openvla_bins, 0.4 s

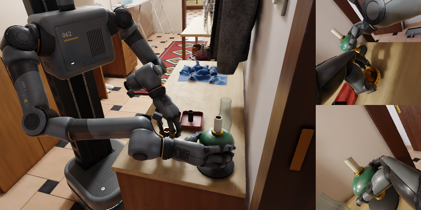R 170 113 663, 79 -13 60, 60 34 -72, 96, tips 17 -10 123, 29 103 124, 6 105 125, -17 99 121. L 35 99 812, 8 85 52, -64 -35 68, 52, tips 16 -11 123, 26 -79 124, 6 -79 124, -13 -40 60. Base. Camera 549, -8 -85 -52

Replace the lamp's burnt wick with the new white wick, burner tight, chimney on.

128 128 128 128 128 128 218 128 128 128 128 128 128 128 128 128 128 128 128 140 78 80 127 117 121 98 128 128 128 128 128 128 128 128 128 128 127 126 128 128 128
